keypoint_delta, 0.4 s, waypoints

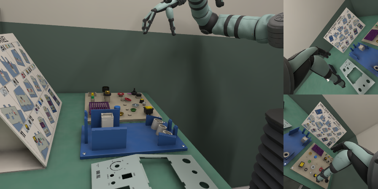R 62 1 745, 0 100 0, -99 0 -13, 81, tips 13 -10 103, 18 89 104, 3 90 105. L 92 -61 415, 1 100 0, 99 0 14, 81, tips 13 10 103, 18 -89 104, 3 -90 105. Base. Camera 294, 2 29 96, 100 -7 0

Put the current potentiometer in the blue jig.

R504498499499500501499500501t500500500i500500500m500500500 L504498499500501501500500501 B515498499
